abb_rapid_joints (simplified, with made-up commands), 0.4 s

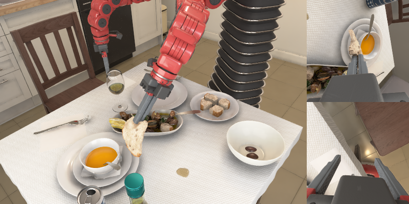R joints -27 30 0 1 0 -31 27, 662 113 51, 0 0 -100, 0 -100 0, 80. L joints 7 31 33 3 27 -29 33, 582 654 163, 54 12 -83, 81 21 55, 2. Torso joints 583. Camera 621 1200 641, -12 -78 -61, -98 20 -6
T_ROB_R: MoveAbsJ [-27.1,30.1,0.0,0.7,-0.1,-31.0,27.1], v10, fine, tool0;
T_ROB_R: g_MoveTo 80.0;
T_ROB_L: MoveAbsJ [6.9,30.8,32.9,3.1,26.6,-28.7,33.3], v10, fine, tool0;
T_ROB_L: g_MoveTo 2.0;
Set_torso [583.1];

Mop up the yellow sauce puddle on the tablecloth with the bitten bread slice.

T_ROB_L: MoveAbsJ [9.3,31.1,32.9,2.6,19.2,-26.5,46.1], v200, fine, tool0;
T_ROB_L: g_MoveTo 5.6;
